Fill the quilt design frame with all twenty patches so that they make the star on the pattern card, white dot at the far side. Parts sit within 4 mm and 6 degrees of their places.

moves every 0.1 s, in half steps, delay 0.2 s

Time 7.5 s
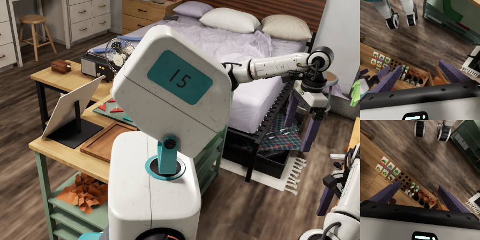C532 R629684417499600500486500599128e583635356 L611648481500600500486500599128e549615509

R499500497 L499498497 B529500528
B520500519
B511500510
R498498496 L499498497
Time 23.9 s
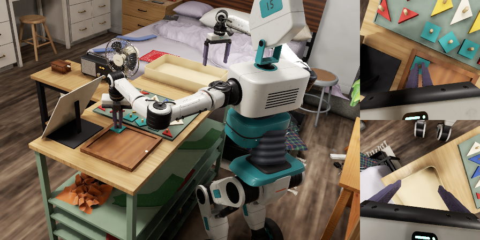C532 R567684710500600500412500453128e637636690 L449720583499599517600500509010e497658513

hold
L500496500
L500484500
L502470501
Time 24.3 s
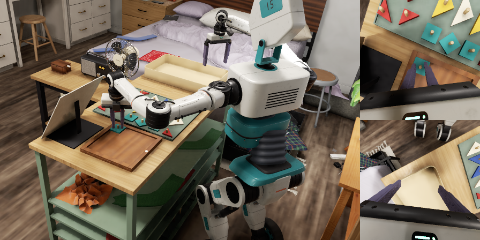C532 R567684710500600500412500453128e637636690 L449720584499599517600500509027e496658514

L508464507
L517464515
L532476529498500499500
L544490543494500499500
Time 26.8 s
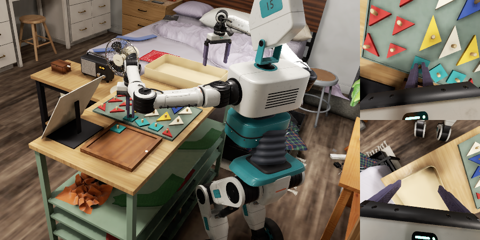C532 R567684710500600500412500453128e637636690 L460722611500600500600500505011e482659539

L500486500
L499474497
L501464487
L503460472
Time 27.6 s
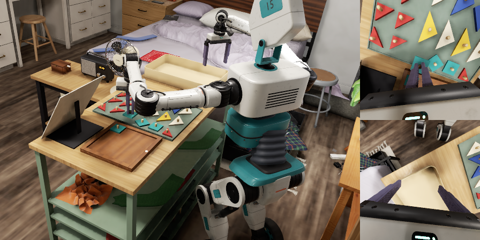C532 R567684710500600500412500453128e637636690 L461712601499600500600501505010e484657533

L513496375499498497500e568512408
L513500375
L513502375498498499500e582492419
Re503498499 L513502375e591472427
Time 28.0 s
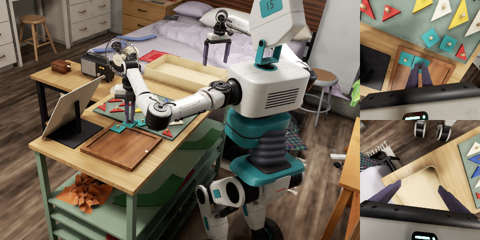C532 R567684710500600500412500453128e636636690 L463710575500600501600500506010e497659513

L511504373e591474438
L510510375498498499500e586488451
L511512390e578502460
L509512407e560506473
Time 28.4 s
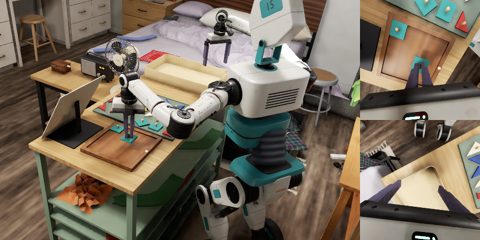C532 R567684710500600500412500453128e637636690 L466711548500600501600500506010e517655497

L504512435
L503510460
L501506482
L500502496499498502500
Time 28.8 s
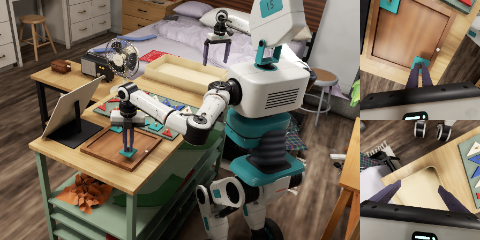C532 R567684710500600500412500453128e637636690 L468714530500600500600500507010e531656491

hold
L500500500500500500500
L500500500
L500502500
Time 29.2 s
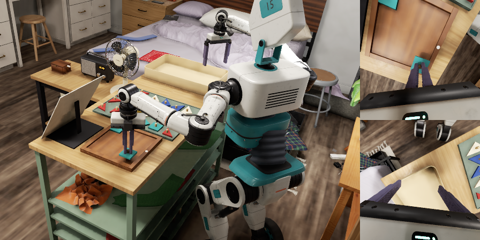C532 R567684710500600500412500453128e637636690 L468714528500600500600500508010e532656490

L500516500
L503530499
L503530499
L501522498
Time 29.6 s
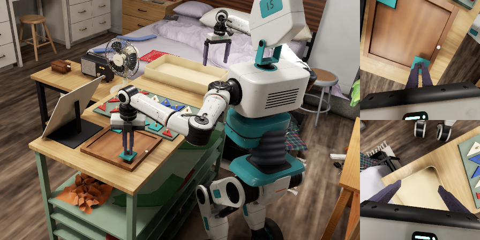C532 R567684710500600500412500453128e637636690 L468717528500600500600500508010e532656490

L500512496
L502506492500500500517
L502502492
hold
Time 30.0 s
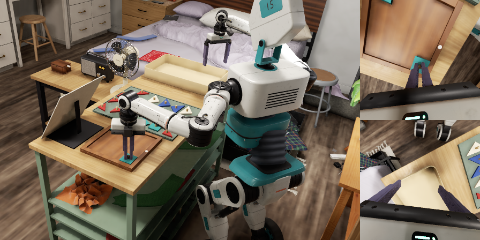C532 R567684710500600500412500453128e637636690 L469721528500600500600500508010e533657490

hold
hold
hold
L500496500
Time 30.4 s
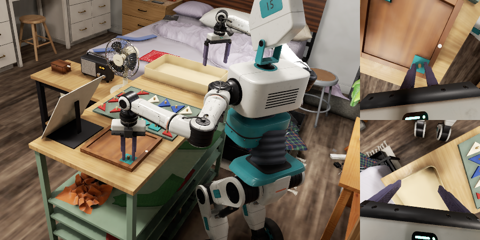C532 R567684710500600500412500453128e637636690 L469721527500600500600500508027e534657489

L500484500
L501470503e497500501
L501464514
L502464532
L505474561500498500500
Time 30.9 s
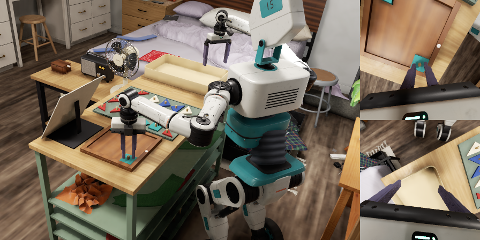C532 R567684710500600500412500453128e637636690 L469717527500600500600500508027e534657490

L509486590500496500500
L511496614500492500500e434498528
L512500631501490498500e417500541
L512500636501490498500e406502555
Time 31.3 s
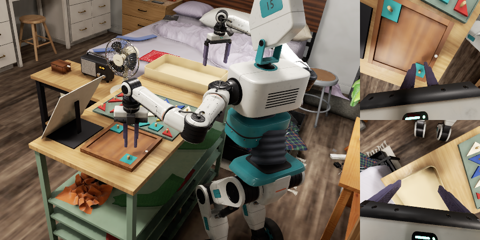C532 R567684710500600500412500453128e637636690 L470712540500600500600500509027e527654492

L513502637500490500500e403504568
L512506638502490501500
L513514634502488501500
L511516621502488501500
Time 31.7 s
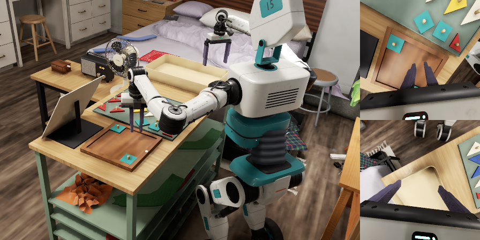C532 R567684710500600500412500453128e637636690 L472712569500600499599500517027e507655504

L509516601503490499500
L506514571503492499500
L502512543
L500506519502498501500
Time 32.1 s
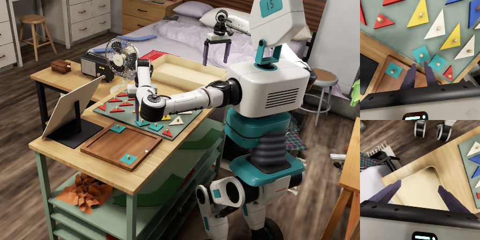C532 R567684710500600500412500453128e637636690 L475715595500600499597500525027e490656523

L500502504
hold
hold
L501518498
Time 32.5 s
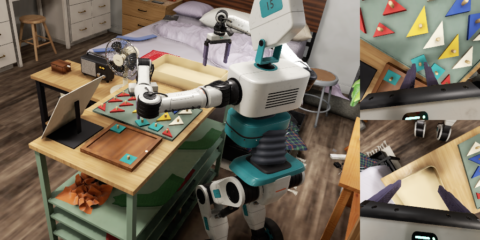C532 R567684710500600500412500453128e637636690 L475716601500600500596500527027e487657528

L501534498
L500528500
L500514500500500500473
L500506500
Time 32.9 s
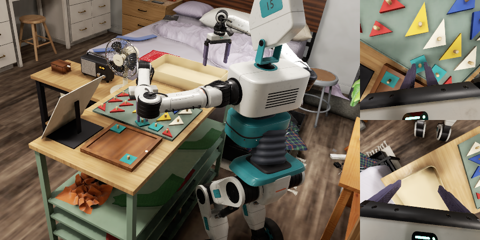C532 R567684710500600500412500453128e637636690 L475721601500600500596500527027e487657527

hold
hold
hold
hold
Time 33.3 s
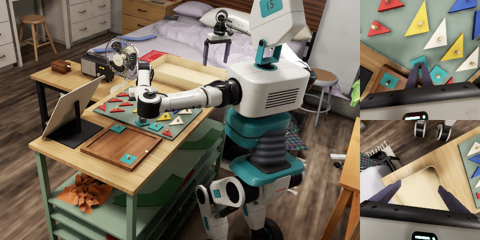C532 R567684710500600500412500453128e637636690 L475722601500600500596500527011e487657527

L500498500
L500486500
L501474498
L505464489
L507460474500498500500
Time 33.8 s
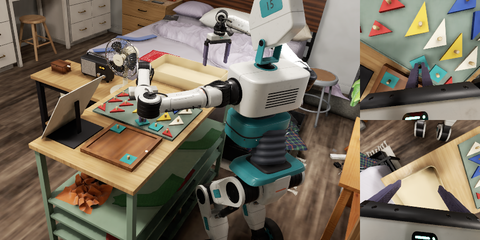C532 R567684710500600500412500453128e637636690 L475720601500600500596500527010e487657527

L514462450500492500500
L521472426500482500500e543496437
L526486406500464500500e564498417
L528500395499450497500e580498410
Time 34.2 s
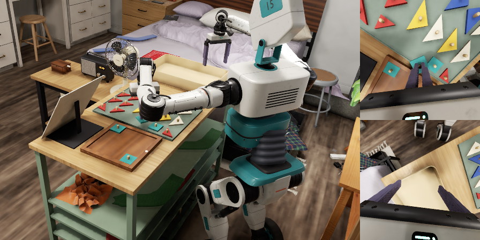C532 R567684710500600500412500453128e637636690 L477712593499600500595501531010e491655522

L528510400499444497500
L525512417498446499500
L517512440498458499500
L510510464498474499500
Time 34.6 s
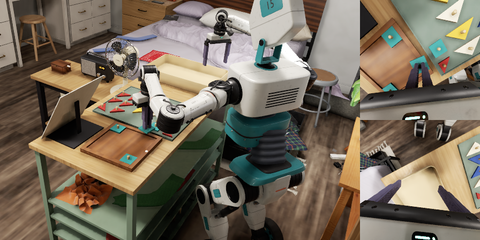C532 R567684709500600500412500453128e637635690 L484712571500600501577500564010e508655503

L505506484498488499500
L500502496
L500500500
hold
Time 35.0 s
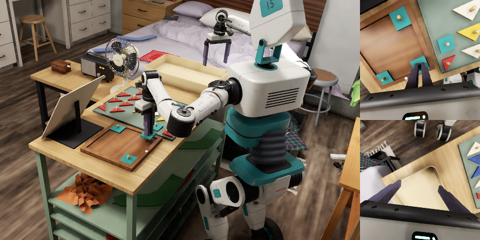C532 R567684710500600500412500453128e637635690 L486714565500600500565500576010e517654497

L500502500
L500516500
L500530500
L500530500
L500522500
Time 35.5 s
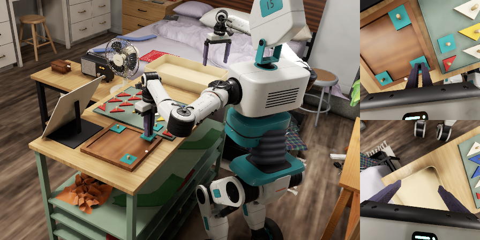C532 R567684710500600500412500453128e637635690 L486717565500600500565500576010e517653497

L504512500
L509504501500500500517e505506496
L508500502e500510500
Le501502498
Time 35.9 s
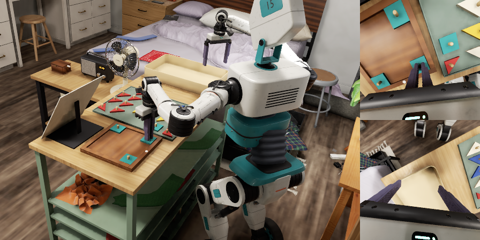C532 R567684710500600500412500453128e637635690 L486721565500600500565500576010e517653497

hold
hold
hold
L500498500
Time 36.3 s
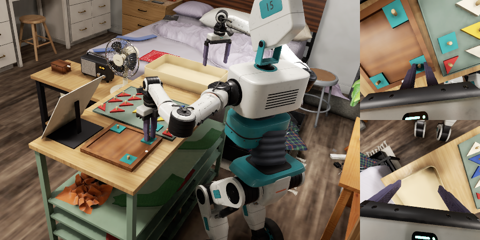C532 R567684710500600500412500453128e636636690 L487721565500600500565500576027e518654496

L500486500
L499470502
L501464510
L504464521500502500500
L507474539500512500500
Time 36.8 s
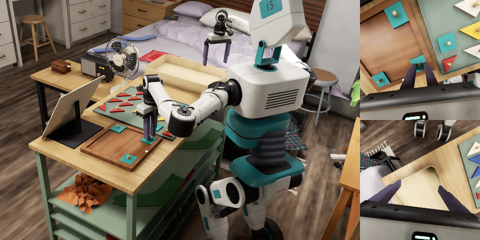C532 R567684710500600500412500453128e636636690 L487717565500600500565500576027e517654497

L511488558502526501500
L513504576503548502500e438514544
L515514584505568503500
L512516580507578504500
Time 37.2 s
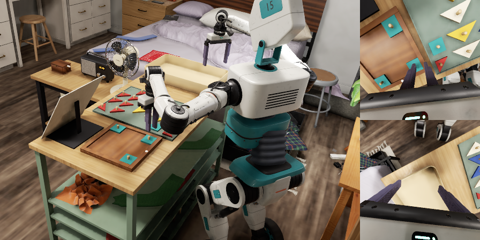C532 R567684710500600500412500453128e636636690 L488712573500600501572500569027e510653502

L513516567506576501500
L509514547506556501500
L504512528504534500500
L503506514503516499500
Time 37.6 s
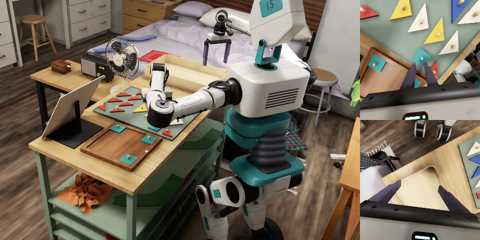C532 R567684710500600500412500453128e637636690 L491715590499600505598500521027e497655513

hold
L500500500
hold
L500502500
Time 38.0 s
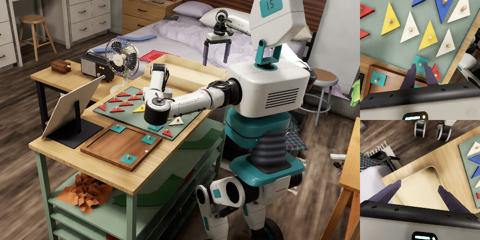C532 R567684710500600500412500453128e637636690 L492716594500600507600500505027e495655515

L500518500
L499532497
L499526497
L500514500500500500473
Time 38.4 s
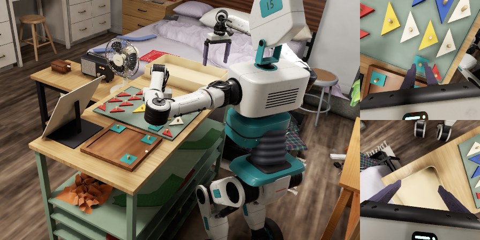C532 R567684710500600500412500453128e637636690 L492718594500600507600500506027e496655515

hold
hold
hold
hold
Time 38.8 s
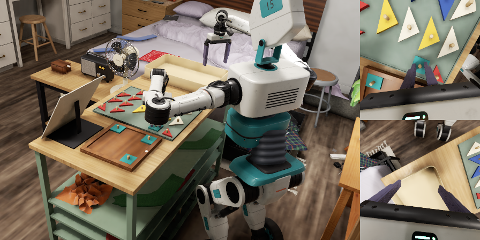C532 R567684710500600500412500453128e637636690 L492722594500600507600500505027e496655515

hold
L500498500
L500488500
L498474499
L491464492
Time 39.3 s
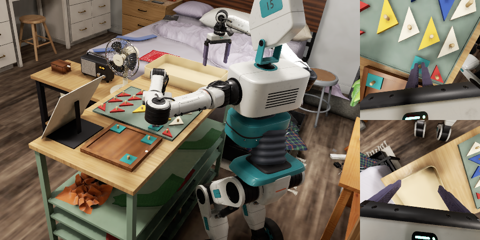C532 R567684710500600500412500453128e637636690 L492722594500600507600500506010e496655514

L478458482e509506489
L460464466500500500500e519510476
L440472452
L422482439
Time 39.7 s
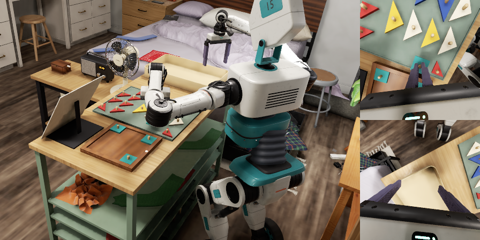C532 R567684710500600500412500453128e637636690 L488713591500600507600500505010e497655513

L411490430
L407496425499498502500
L407500425e515500486
L406502427e505504496
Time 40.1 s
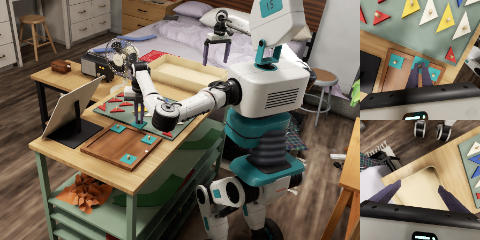C532 R567684710500600500412500453128e637636690 L471710577501600508600499506010e503655507

L406502427e500500500
L406506427499498502500e490500508
L408512428e485498514
L417514436e480500518
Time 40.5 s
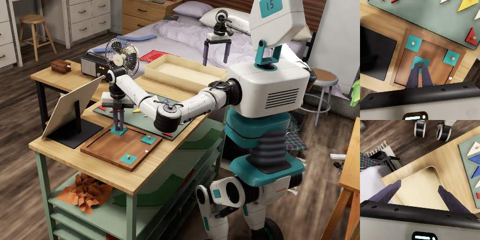C532 R567684710500600500412500453128e637636690 L451710561501600508600499506010e505655505

L430514446498498503500
L448512462
L467510478
L485506491
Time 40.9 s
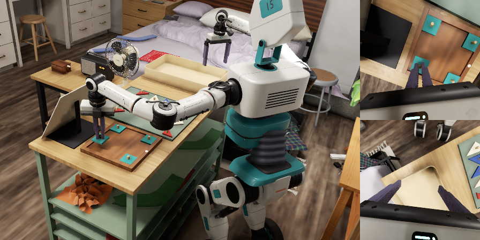C532 R567684710500600500412500453128e637636690 L435713547500600508600499508010e501655508

hold
hold
hold
hold
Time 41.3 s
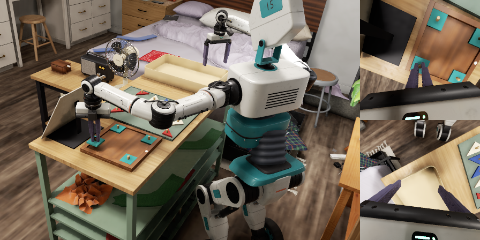C532 R567684710500600500412500453128e637636690 L432714545499600507600500508010e500655510

L500516500
L502532501500498500500
L502532501
L498522499
L494512499
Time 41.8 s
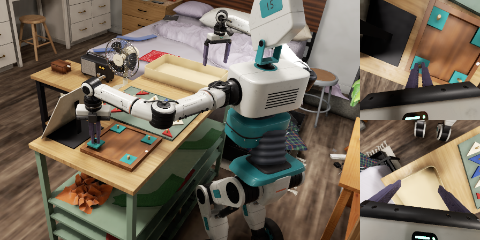C532 R567684710500600500412500453128e637636690 L432718546499600507600500508010e500655510

L492506498500500500517
L494502499
L496500500
hold
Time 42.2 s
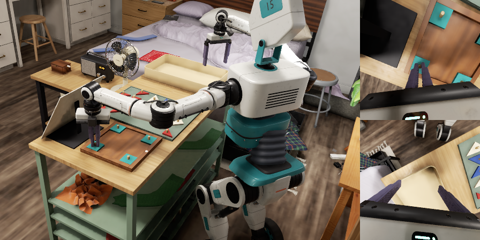C532 R567684710500600500412500453128e637636690 L431721545500600507600500509010e500655510

hold
hold
L500498500
L500484500
L502470501
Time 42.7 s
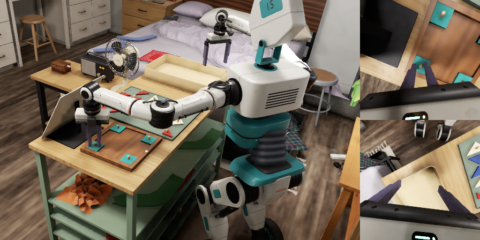C532 R567684710500600500412500453128e637636690 L430721545499600507600500509027e500655510

L508464510
L516464524500502500500
L532474547500506500500e497506501
L548486571498514499500
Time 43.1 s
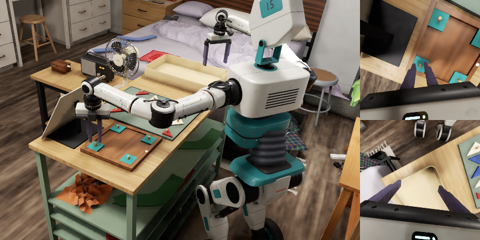C532 R567684710500600500412500453128e637636690 L432714547499600507600500509027e500655510

L559496592498526499500
L565500605498534499500
L568500611498538499500
L565500612498540499500
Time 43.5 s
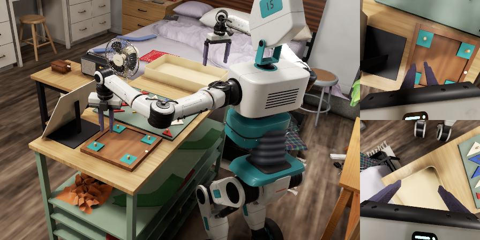C532 R567684710500600500412500453128e637636690 L442712564500600506600501494027e499655511

L563500613498542499500
L562500614500542500500
L561500616500540500500
L558500617498540499500
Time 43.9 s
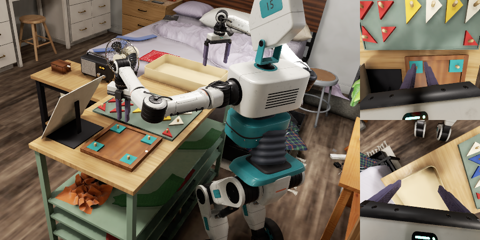C532 R567684710500600500412500453128e637636690 L456712589501600504593500464027e492656519

L555500618498540499500
Re500498500 L552500618500540500500e466506603
L550500619500540500500e471502609
L547500620499540502500e480502614
